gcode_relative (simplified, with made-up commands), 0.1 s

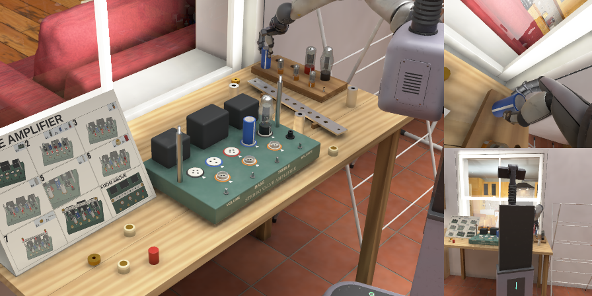R 600 -468 80, 0 0 -100, 76 -65 0, 29, tips 13 16 105, 20 57 105, 5 58 105, -8 34 52. Base. Camera -88 1607 1080, 32 -78 -54, -92 -39 2

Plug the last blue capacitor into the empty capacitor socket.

G91 G1 X0.3 Y0.0 Z2.3 A0.0 B0.0 C0.0 S14.1
M100 (index) -0.1 -1.3 0.0
